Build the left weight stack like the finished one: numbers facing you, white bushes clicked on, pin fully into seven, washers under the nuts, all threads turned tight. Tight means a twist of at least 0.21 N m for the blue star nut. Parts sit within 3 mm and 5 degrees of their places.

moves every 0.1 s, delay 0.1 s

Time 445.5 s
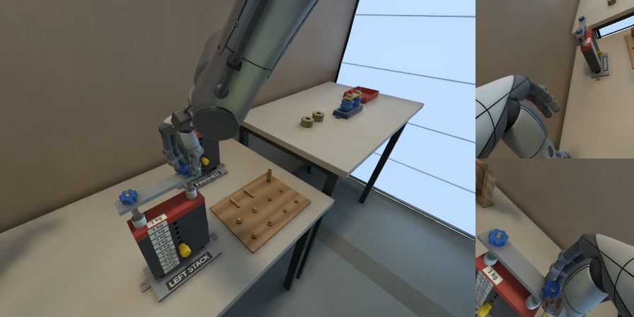C536 R474567334500600499420500560020t515530634i525566635m507567635r489547560e537457272 L376550325501600499476500403062t512488634i526410635m507410635r489457571e354519218 E489536

Rt500517495
Rt500515496i499492498m500492497
Rt500506499i499497499m500497499
R502499498500498499500t500499500i499500500m499500500
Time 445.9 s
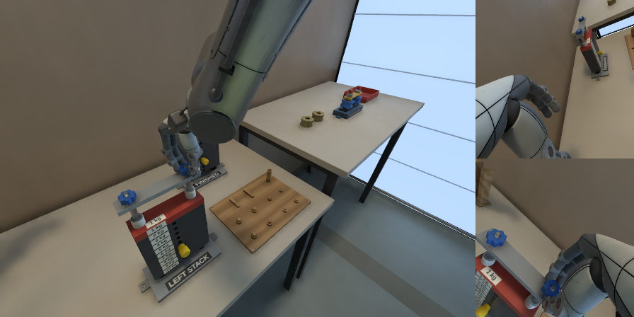C536 R474567334500600500421500561021t515530634i526566635m507567636r489547560e534457269 L376550326501600499476499403062t512488634i526410635m507410635r489457571e353519218 E489536

R502499498500493500500i500501500m500501500
R502499498500486500500t500499500
R501500497500477500500t500499500i500501500m500500499
R501501497499469500500t500498500i500502500m500501500e584534584
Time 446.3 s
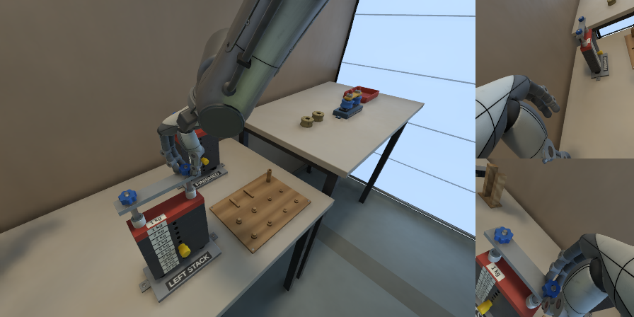C536 R474567334501600500413501549024t515528634i526568636m507569636r489547560e540458275 L376550326501600499476500403062t512488634i526410635m507410635r489457571e353519218 E489536

R502500499499465501500t499495500i500506500m500506499r500499502
R503498502500462501500i500507500m500508499r500498506e580580594
R504498502500461501500t500498501i500507500r500497507
R502498499499457501500i500503500m500502500r500498507e524576559
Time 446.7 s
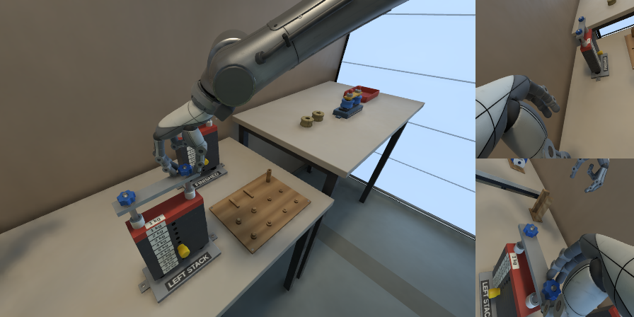C536 R473568334501600501400501494036t514524634i526575635m507577635r489545566e577486316 L376550325500600499476499403062t512488634i526410635m507410635r489457571e352519217 E489536

R501498497499452500500t500502500m500499501r500499505
R500499497499448500500i500499500e482559541
R500500498498446500500m500499500e467547533
R501500498498446500500r500500501
